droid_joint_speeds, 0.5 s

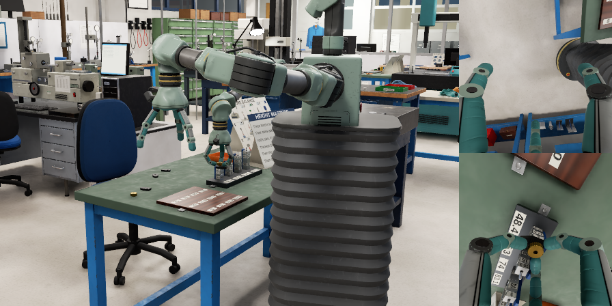R joints 94 49 -122 104 -115 71 -117, 465 -289 69, 0 0 -100, 90 -43 0, 30, tips 0 -23 133, 20 11 133, -20 12 133. L joints 113 71 -101 106 -122 121 -97, 424 419 304, 0 0 -100, 0 -100 0, 142, tips 0 82 147, 71 -41 147, -71 -41 147. Torso joints 432. Base. Camera -39 1744 582, 22 -95 -22, -97 -22 1

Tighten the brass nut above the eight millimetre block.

[-0.02, 0.00, 0.02, -0.01, -0.01, 0.02, 0.01, 0.86, 0.000, 0.009, -0.004, -0.009, -0.006, -0.004, 0.010, -0.006, -0.003, 0.00, 0.00, 0.00, 0.00, 0.00, 0.00, 0.00, 0.00, 0.000, 0.000, 0.000, 0.000, 0.000, 0.000, 0.000, 0.000, 0.000, 0.000, 0.000, 0.000, 0.000]
